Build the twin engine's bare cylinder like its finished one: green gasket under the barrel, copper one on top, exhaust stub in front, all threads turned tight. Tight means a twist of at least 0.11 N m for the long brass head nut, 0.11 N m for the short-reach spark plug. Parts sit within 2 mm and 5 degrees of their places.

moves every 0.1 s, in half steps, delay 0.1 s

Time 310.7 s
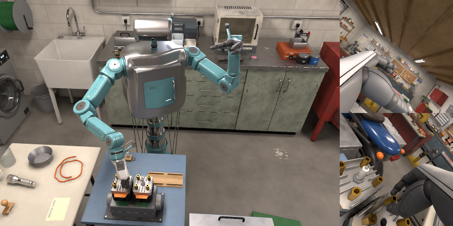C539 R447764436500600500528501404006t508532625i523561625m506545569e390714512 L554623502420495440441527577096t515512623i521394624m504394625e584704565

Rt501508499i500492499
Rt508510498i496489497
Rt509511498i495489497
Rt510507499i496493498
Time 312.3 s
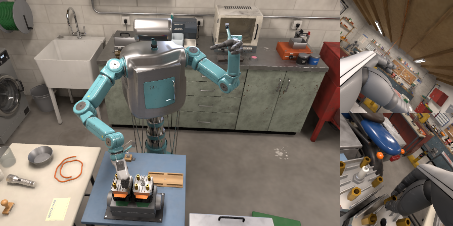C539 R447764436500600500528501404006t517532624i516561625m506545569e390714512 L554623502420495440441527577096t515512623i521394624m504394625e584704565

Rt491501500i508499500
Rt488505500i510496500
Rt491506500i508494500
Rt498507500i502493500
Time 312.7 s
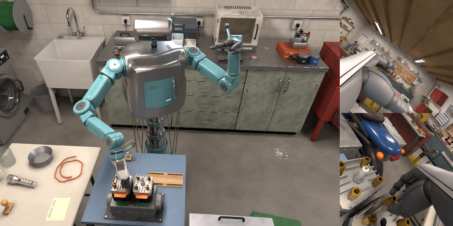C539 R447764436500600500528501404004t506533624i525560625m506545569e390714512 L554623502420495440441527577096t515512623i521394624m504394625e584704565

Rt505510499i497491498
Rt509511498i495489496
Rt510507499i496493498
Rt510507499
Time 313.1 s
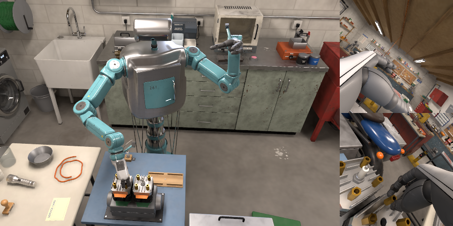C539 R447764436500600500528501404000t506538624i525554625m506545569e390714512 L554623502420495440441527577096t515512623i521394624m504394625e584704565

Rt510507498i497493497
Rt509509497i496492496
Rt509510497
Rt509511496i496491496
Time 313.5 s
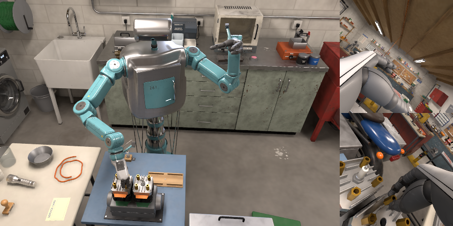C539 R447764436500600500528501404000t509536625i521556625m506545569e390714512 L554623502420495440441527577096t515512623i521394624m504394625e584704565

Rt509511496
Rt508512496i498489496
hold
Rt503500500i499501500
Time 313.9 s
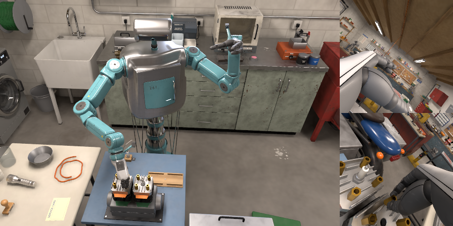C539 R447764436500600500528500404003t514534625i516558625m506545569e390714512 L554623502420495440441527577096t515512623i521394624m504394625e584704565

Rt502497500i499503500
Rt502496499i500504499
Rt499497499i502503499
Rt493500500i506501500
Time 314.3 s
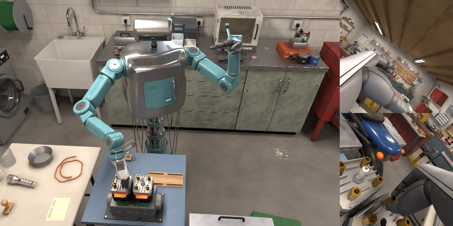C539 R447764436500600500528501404007t516531624i516561625m506545569e390714512 L554623502420495440441527577096t515512623i521394624m504394625e584704565

Rt489503500i510498500
Rt489506500i510495500
Rt495507500i505494500
Rt502509499i498491499
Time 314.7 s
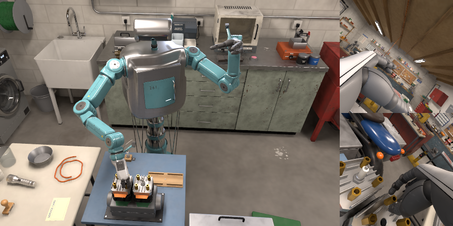C539 R447764436500600500528501404003t504534624i527559625m506545569e390714512 L554623502420495440441527577096t515512623i521394624m504394625e584704565

Rt508511498i494489497
Rt509511498i495489497
Rt510507499i497493498
Ri497493497
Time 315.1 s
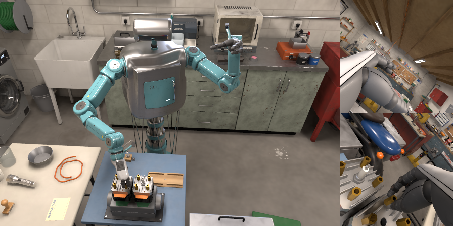C539 R447764436500600500528500404000t506538624i524554625m506545569e390714512 L554623502420495440441527577096t515512623i521394624m504394625e584704565

Rt510508498
Rt510509497i496492496
Ri496491496
Rt510511496
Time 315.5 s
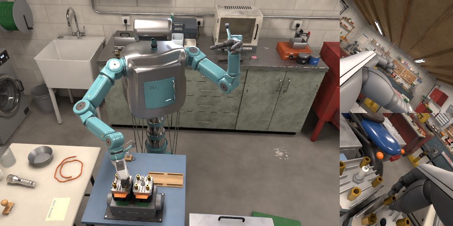C539 R447764436500600500528500404000t509536625i521556626m506545569e390714512 L554623502420495440441527577096t515512623i521394624m504394625e584704565

Ri498490496
Ri499489496
Rt507513496
Rt503498500i499502500
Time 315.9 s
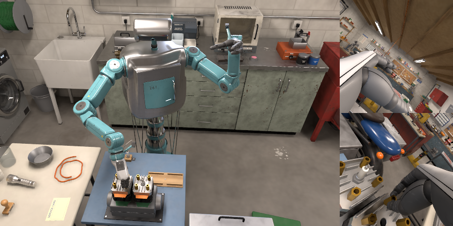C539 R447764436500600500528500404002t514534625i516558626m506545569e390714512 L554623502420495440441527577096t515512623i521394624m504394625e584704565

Rt503496499i499505499
Rt500496499i500504499
Rt495498500i504502500
Rt490502500i509499500
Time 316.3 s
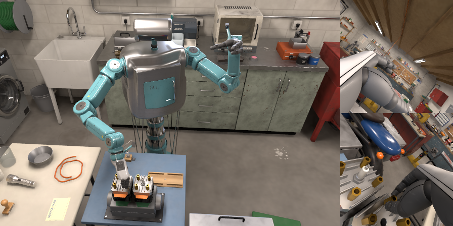C539 R447764436500600500528501404008t516531624i516562625m506545569e390714512 L554623502420495440441527577096t515512623i521394624m504394625e584704565

Rt489505500i511496500
Rt492507500i507494500
Rt500508499i501493499
Rt507510499i496490498
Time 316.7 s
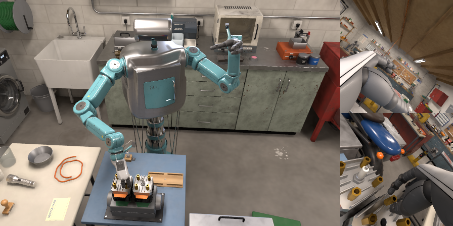C539 R447764436500600500528501404001t504536624i527557625m506545569e390714512 L554623502420495440441527577096t515512623i521394624m504394625e584704565

R500502500t509511498i494488497
Rt510507499i496493498
hold
Rt510508498i497493497
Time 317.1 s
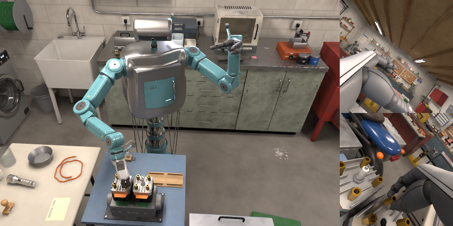C539 R447764436500600500528500404000t507537625i524554625m506545569e390714512 L554623502420495440441527577096t515512623i521394624m504394625e584704565

Rt510509497
Ri496492496
Rt510510496
Rt510511496i497490496
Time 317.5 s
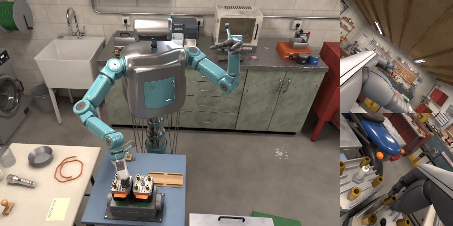C539 R447764436500600500528500404000t510535625i520557625m506545569e390714512 L554623502420495440441527577096t515512623i521394624m504394625e584704565

Rt509512496
Ri499489496
Rt503500500i498501500
Rt502497500i499504500
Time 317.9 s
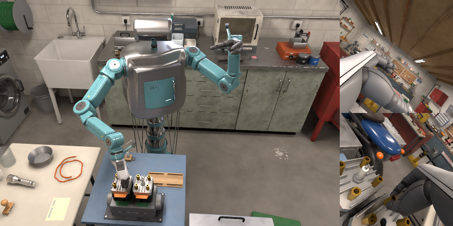C539 R447764436500600500528500404003t515534625i516558625m506545569e390714512 L554623502420495440441527577096t515512623i521394624m504394625e584704565

Rt501496500i499504500
Rt497497499i502503499
Rt492500500i507500500
Rt489504500i511497500
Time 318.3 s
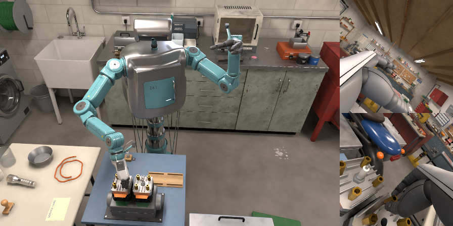C539 R447764436500600501528501404008t514530624i517562625m506545569e390714512 L554623502420495440441527577096t515512623i521394624m504394625e584704565

Rt490506500i510495500
Rt496507499i503493499
Rt504509499i498491498
Rt509511499i495489497
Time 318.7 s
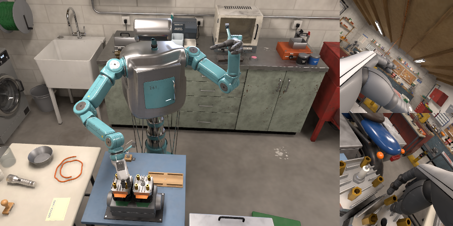C539 R447764436500600500528501404000t504537624i527556625m506545569e390714512 L554623502420495440441527577096t515512623i521394624m504394625e584704565

Rt510508499i495492498
Rt510507499
hold
Rt509509497i497492496
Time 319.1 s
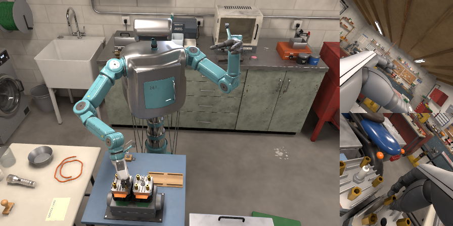C539 R447764436500600500528500404000t508537625i523555626m506545569e390714512 L554623502420495440441527577096t515512623i521394624m504394625e584704565

Rt510510497i497492496
Rt510510496i497491496
Rt509511496i497490496
Rt508512496
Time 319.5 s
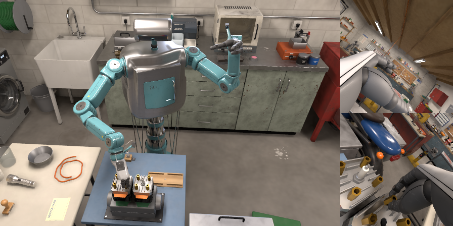C539 R447764436500600500528500404001t511535625i520557625m506545569e390714512 L554623502420495440441527577096t515512623i521394624m504394625e584704565

Rt508513496i499489496
Rt504501500i498501500
Rt503498500i498503500
Rt502496499i499504499
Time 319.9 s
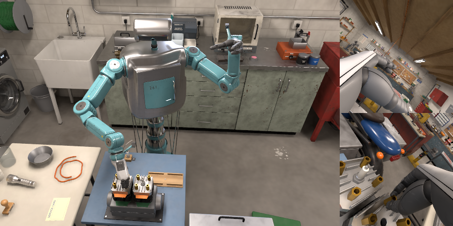C539 R447764436500600500528500404004t515533625i516559626m506545569e390714512 L554623502420495440441527577096t515512623i521394624m504394625e584704565

Rt499497499i501503499
Rt494499500i505501500
Rt489502500i509498500
Rt489505500i510495500
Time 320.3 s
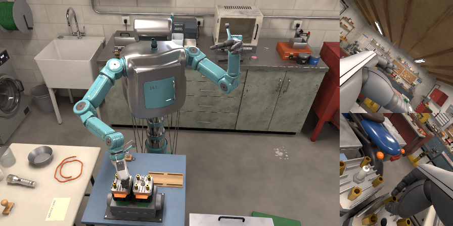C539 R447764436500600500528501404008t512530624i519562625m506545569e390714512 L554623502420495440441527577096t515512623i521394624m504394625e584704565

Rt494507500i506494500
Rt501509499i500492499
Rt507511498i495490497
Rt509511498i494489497
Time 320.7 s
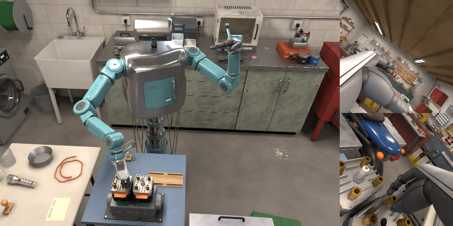C539 R447764436500600500528501404000t505538624i526554625m506545569e390714512 L554623502420495440441527577096t515512623i521394624m504394625e584704565

Rt510507499i496493498
Rt510507499
Rt510508498
Rt510509497i497492496
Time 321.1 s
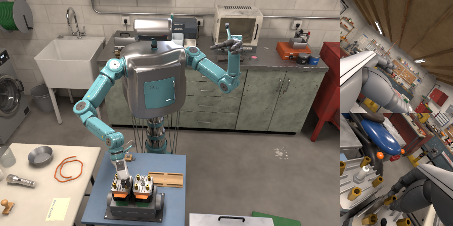C539 R447764436500600500528500404000t508537625i523555626m506545569e390714512 L554623502420495440441527577096t515512623i521394624m504394625e584704565

Ri496491496
Rt509511496
Rt509512496i498490496
Ri499489496
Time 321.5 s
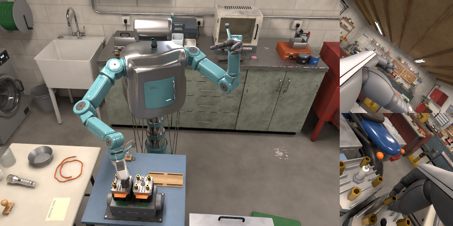C539 R447764436500600500528500404002t512535625i519557626m506545569e390714512 L554623502420495440441527577096t515512623i521394624m504394625e584704565

hold
Rt503499499i498502499
Rt503496499i499505499
Rt501496499
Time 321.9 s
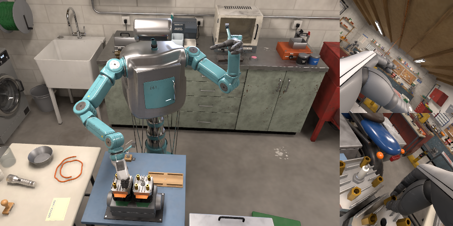C539 R447764436500600500528501404004t515533624i516559625m506545569e390714512 L554623502420495440441527577096t515512623i521394624m504394625e584704565

Rt496498500i503502500
Rt491501500i508499500
Rt488505500i510496500
Rt491506500i508494500
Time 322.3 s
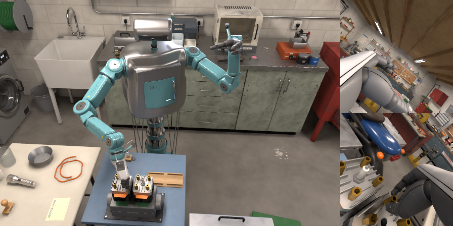C539 R447764436500600500528501404007t510531624i522561625m506545569e390714512 L554623502420495440441527577096t515512623i521394624m504394625e584704565

Rt498507500i502493500
Rt505510499i497491498
Rt509511498i495489496
Rt510507499i496493497
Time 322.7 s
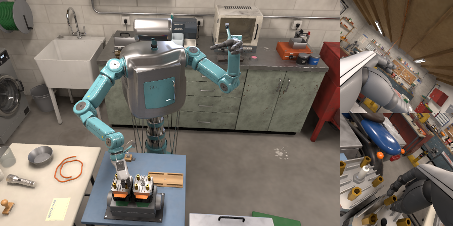C539 R447764436500600500528501404000t505538624i525554625m506545569e390714512 L554623502420495440441527577096t515512623i521394624m504394625e584704565

Rt510507499
Ri497493497
Rt510509498i497492497
Rt510509497i496492497
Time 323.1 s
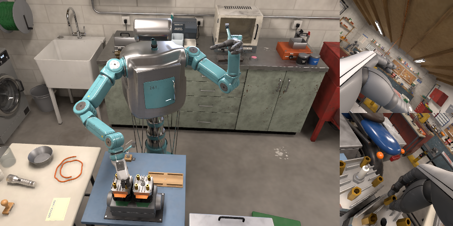C539 R447764436500600500528501404000t508537625i523555625m506545569e390714512 L554623502420495440441527577096t515512623i521394624m504394625e584704565

Rt510510496i496491496
Ri496490496
Rt508512496
Rt507513496
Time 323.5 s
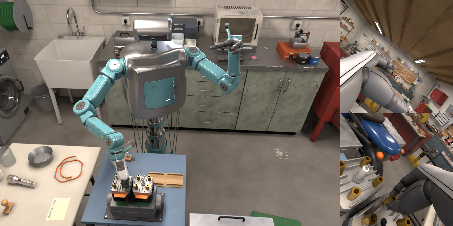C539 R447764436500600500528500404002t513534625i517557625m506545569e390714512 L554623502420495440441527577096t515512623i521394624m504394625e584704565

Rt503500500i499501500
Rt502497500i499504500
Rt502496499i500504499
Rt498497499i502503499
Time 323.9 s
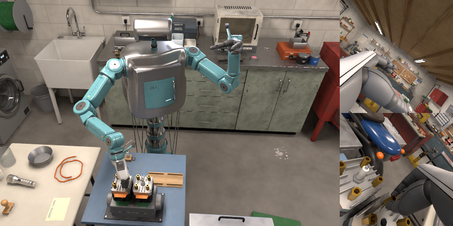C539 R447764436500600500528501404006t516532625i515560625m506545569e390714512 L554623502420495440441527577096t515512623i521394624m504394625e584704565

Rt492500500i506501500
Rt489503500i510497500
Rt490506500i510495500
Rt495507500i505494500
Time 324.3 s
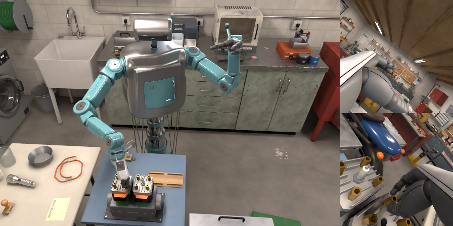C539 R447764436500600500528501404006t507532624i524560625m506545569e390714512 L554623502420495440441527577096t515512623i521394624m504394625e584704565

Rt502509499i498492499
Rt508511498i495489497
Rt509511498i495489497
Rt510507499i496493498
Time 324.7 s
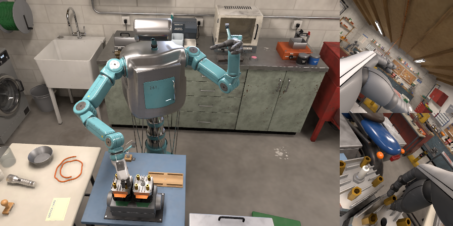C539 R447764436500600500528501404000t506539624i525554625m506545569e390714512 L554623502420495440441527577096t515512623i521394624m504394625e584704565

hold
Rt510508498
Rt510509497i497492496
Rt510510496i496491495
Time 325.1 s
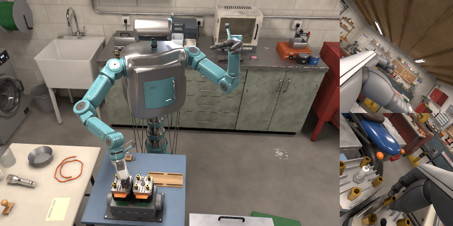C539 R447764436500600500528500404000t508536625i523555626m506545569e390714512 L554623502420495440441527577096t515512623i521394624m504394625e584704565

Rt510511496
Ri497490496
Rt508513496
hold
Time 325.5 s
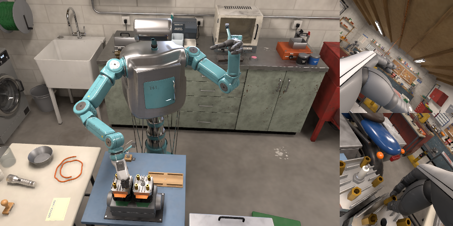C539 R447764436500600500528501404002t513534625i517558625m506545569e390714512 L554623502420495440441527577096t515512623i521394624m504394625e584704565

Rt503498499i500502500
Rt502496500i500504500
Rt500496500i500504500
Rt495498500i504502500
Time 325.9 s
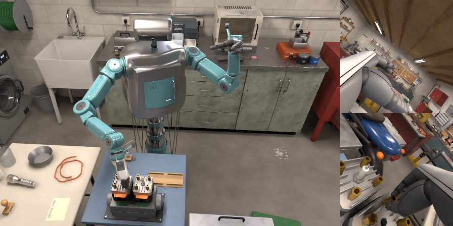C539 R447764436500600500528501404007t516532624i516561625m506545569e390714512 L554623502420495440441527577096t515512623i521394624m504394625e584704565

Rt490502500i509499500
Rt488505500i510495500
Rt492506500i507494500
Rt500508499i501493499
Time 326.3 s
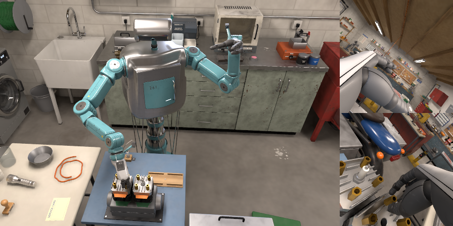C539 R447764436500600500528501404004t505533625i526559626m506545569e390714512 L554623502420495440441527577096t515512623i521394624m504394625e584704565

R500502500t506510498i496490497
Rt509511498i494489496
Rt510507499i496493498
hold
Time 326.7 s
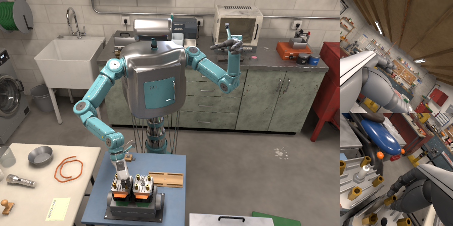C539 R447764436500600500528500404000t506538624i523554625m506545569e390714512 L554623502420495440441527577096t515512623i521394624m504394625e584704565

Rt510508498
Rt510509497i497492496
Ri496491496
Rt510510497
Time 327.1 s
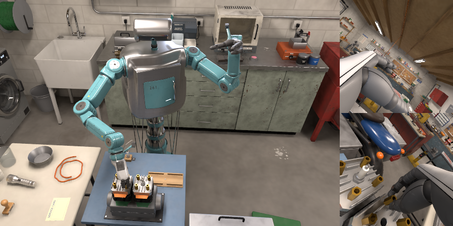C539 R447764436500600500528500404000t509536625i522556625m506545569e390714512 L554623502420495440441527577096t515512623i521394624m504394625e584704565

Rt510511496i497490496
R500500500t509512496
hold
Rt503500500i499501500
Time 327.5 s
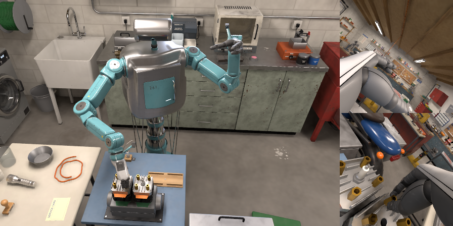C539 R447764436500600500528501404003t514534625i517558626m506545569e390714512 L554623502420495440441527577096t515512623i521394624m504394625e584704565

Rt503497500i499504500
Rt502496499i499504499
Rt497498499i502503499
Rt491500500i507500500
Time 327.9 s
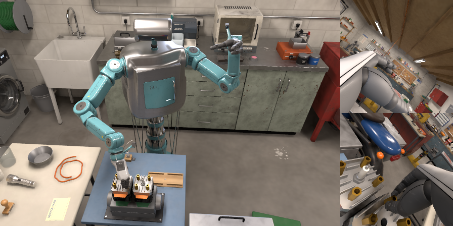C539 R447764436500600500528501404007t517531624i516561625m506545569e390714512 L554623502420495440441527577096t515512623i521394624m504394625e584704565

Rt488504500i510497500
R500500500t490506500i509495500
Rt497507500i504494500
Rt504509499i498491498
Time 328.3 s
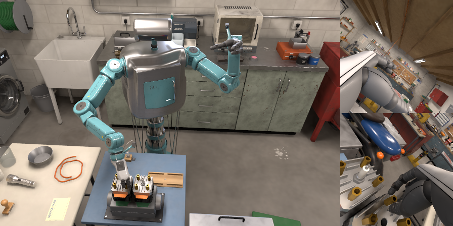C539 R447764436500600500528501404002t504535624i527558625m506545569e390714512 L554623502420495440441527577096t515512623i521394624m504394625e584704565

Rt509511498i495488497
Rt510508499i495492498
Rt510507499
hold
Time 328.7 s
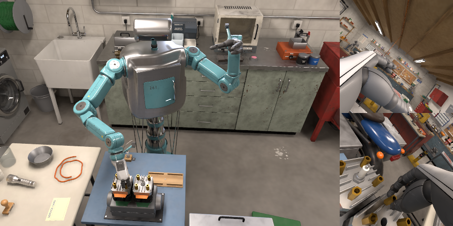C539 R447764436500600500528500404000t507538625i524554625m506545569e390714512 L554623502420495440441527577096t515512623i521394624m504394625e584704565

Rt510508497i497492496
Rt510510497i497492496
Rt510510496i496491495
Rt509511496
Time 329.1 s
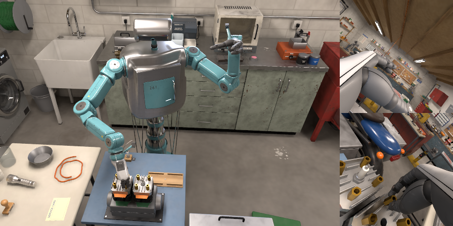C539 R447764436500600500528500404000t510535625i521556625m506545569e390714512 L554623502420495440441527577096t515512623i521394624m504394625e584704565

Rt509512496i498490496
Ri499489496
Rt503501499i498501500
Rt503498499i499503500
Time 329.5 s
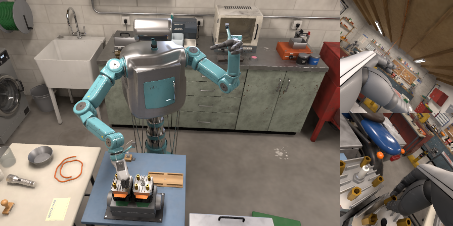C539 R447764436500600500528501404003t515534625i516558625m506545569e390714512 L554623502420495440441527577096t515512623i521394624m504394625e584704565

Rt502496500i500504500
Rt499497500i501503500
Rt494499500i505501500
Rt489503500i509498500
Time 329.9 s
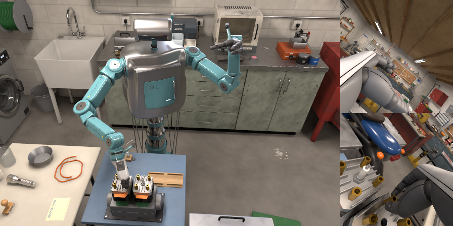C539 R447764436500600500528501404008t516530624i517562625m506545569e390714512 L554623502420495440441527577096t515512623i521394624m504394625e584704565

Rt489505500i510495500
Rt494507500i506494500
Rt501508499i500492498
Rt507511499i495489497
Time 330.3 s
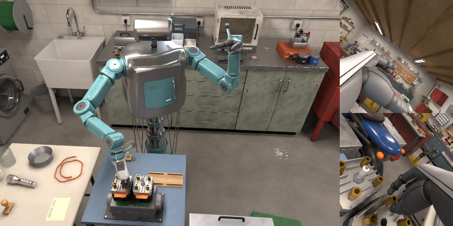C539 R447764436500600500528501404000t504536624i527557625m506545569e390714512 L554623502420495440441527577096t515512623i521394624m504394625e584704565

Rt509511498i494489496
Rt510507499i496493498
Ri497493497
Rt510508498
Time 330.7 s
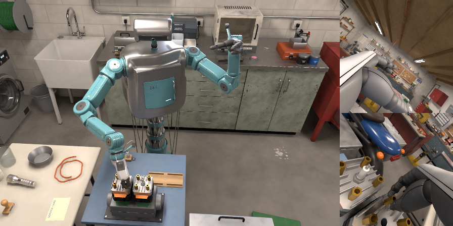C539 R447764436500600500528500404000t507537625i523554625m506545569e390714512 L554623502420495440441527577096t515512623i521394624m504394625e584704565

Rt510509497i497492496
Rt510510496i497492496
Rt509511496i496491496
Rt509512496
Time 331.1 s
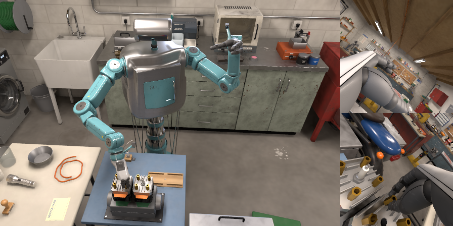C539 R447764436500600500528501404001t511535625i520557625m506545569e390714512 L554623502420495440441527577096t515512623i521394624m504394625e584704565

hold
hold
Rt503499499i499502500
Rt502496499i499505500
